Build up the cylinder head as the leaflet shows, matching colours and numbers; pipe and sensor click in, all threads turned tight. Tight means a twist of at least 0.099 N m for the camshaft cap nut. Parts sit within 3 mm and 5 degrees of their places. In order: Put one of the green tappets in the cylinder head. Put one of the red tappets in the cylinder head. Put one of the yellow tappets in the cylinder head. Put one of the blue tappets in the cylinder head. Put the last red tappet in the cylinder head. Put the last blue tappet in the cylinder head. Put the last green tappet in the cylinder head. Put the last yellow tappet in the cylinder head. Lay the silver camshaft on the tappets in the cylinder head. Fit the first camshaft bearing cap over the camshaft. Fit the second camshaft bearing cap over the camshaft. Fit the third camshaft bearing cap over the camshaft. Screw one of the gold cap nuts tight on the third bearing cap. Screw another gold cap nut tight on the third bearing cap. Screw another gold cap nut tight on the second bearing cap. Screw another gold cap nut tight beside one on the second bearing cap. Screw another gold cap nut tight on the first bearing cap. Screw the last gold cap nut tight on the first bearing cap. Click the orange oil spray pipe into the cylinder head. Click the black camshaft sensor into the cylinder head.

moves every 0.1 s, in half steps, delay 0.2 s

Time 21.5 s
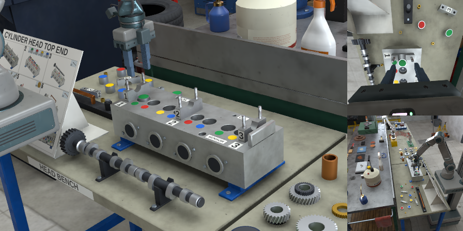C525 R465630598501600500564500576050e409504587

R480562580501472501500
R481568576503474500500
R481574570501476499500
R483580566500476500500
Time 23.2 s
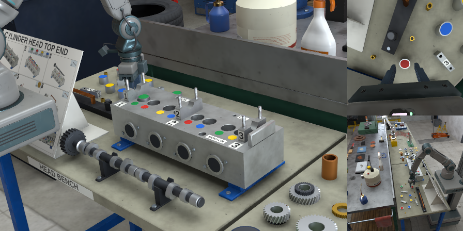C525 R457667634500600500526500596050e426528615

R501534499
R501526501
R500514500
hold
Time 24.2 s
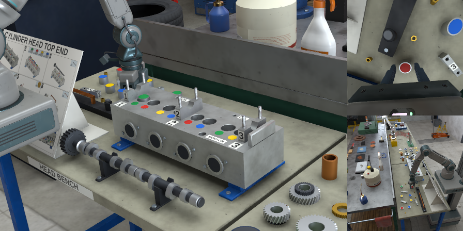C525 R457673633500600499526500596050e429532617

hold
hold
hold
hold
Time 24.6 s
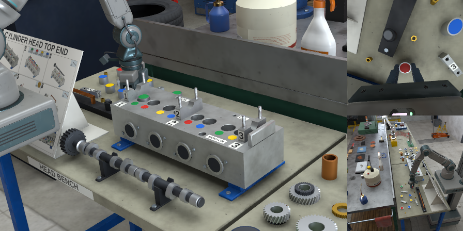C525 R457673633500600499526500596033e429532617

R500500500500500500494
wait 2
R500468500
R500432500
R500402497
R502392490500502500500
R508388482499506501500
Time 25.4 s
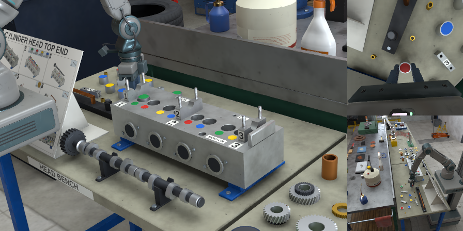C525 R457664633500600500526500596032e425527615

R511390471499510501500
R515398458500514500500
R521406444500516500500
R527420427500520500500
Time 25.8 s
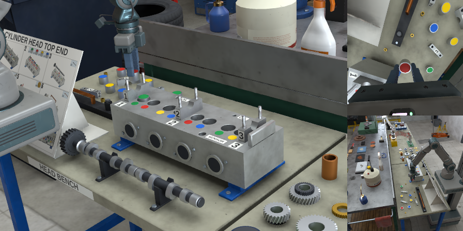C525 R459641629500600500531500595032e413513605

R533434416499526501500
R535454406499530501500
R538474401500530500500
R539500396500530500500
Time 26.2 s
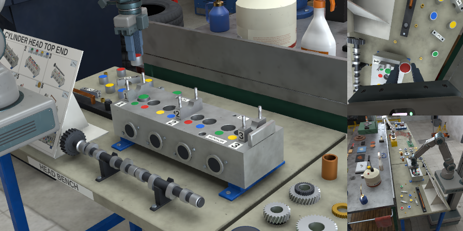C525 R464625613500600500547500589032e406505593

R539522399500532500500
R535550412500528500500
R527568430500522500500
R517572457500512500500
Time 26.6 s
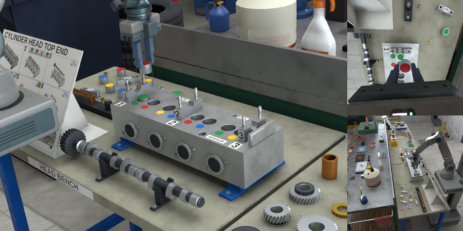C525 R471626592500600500565500576032e409504586

R508562482500506500500
R502536496
hold
hold
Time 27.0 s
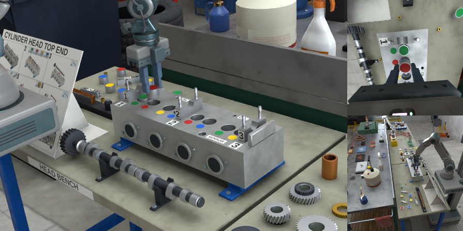C525 R474640584499600500571500570032e421510587

hold
R500500500
hold
hold
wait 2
